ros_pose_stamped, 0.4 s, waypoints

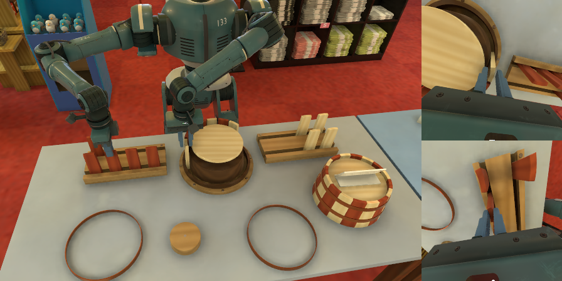R 426 -359 124, 0 0 -100, -100 1 0, 10. L 430 -111 131, 0 0 -100, -1 -100 0, 19. Base. Camera 1133 -154 830, -70 13 -70, 17 99 1
right_pose: {position: {x: 0.4257, y: -0.3585, z: 0.1242}, orientation: {x: -0.704, y: 0.710, z: 0.001, w: 0.001}}
right_gripper: {position: 0.0102}
left_pose: {position: {x: 0.4305, y: -0.1106, z: 0.1308}, orientation: {x: 1.000, y: -0.003, z: -0.002, w: 0.000}}
left_gripper: {position: 0.0189}
base: {forward: 0.0000, left: 0.0000, turn_left: 0.000}

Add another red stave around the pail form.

right_pose: {position: {x: 0.4257, y: -0.3585, z: 0.1432}, orientation: {x: -0.704, y: 0.710, z: 0.001, w: 0.001}}
right_gripper: {position: 0.0000}
left_pose: {position: {x: 0.4314, y: -0.1100, z: 0.1428}, orientation: {x: 1.000, y: -0.003, z: -0.003, w: 0.000}}
base: {forward: 0.0001, left: -0.0001, turn_left: 0.000}
